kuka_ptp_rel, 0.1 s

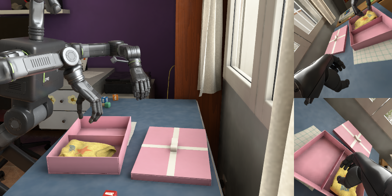R joints 112 75 -95 137 -101 79 -125, 368 -254 137, -25 -3 -97, 96 14 -25, 27, tips 15 26 125, 21 67 125, 4 68 125, -12 68 121, -27 70 109. L joints 99 48 -89 111 88 -54 4, 484 95 122, 0 0 -100, -50 87 0, 36, tips 15 -21 124, 21 -72 125, 4 -72 125, -13 -73 122, -28 -75 109. Torso joints 184. Base. Camera 735 -1127 469, -16 95 -28, 99 16 -1

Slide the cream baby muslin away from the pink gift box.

R: PTP_REL {A1 -0.27, A2 -1.41, A3 -0.11, A4 0.17, A5 -0.27, A6 0.07, A7 1.75}
R: GRIP(26.9)
L: PTP_REL {A1 -0.10, A2 -0.94, A3 -0.26, A4 1.53, A5 -0.29, A6 0.24, A7 -0.05}
L: GRIP(35.7)
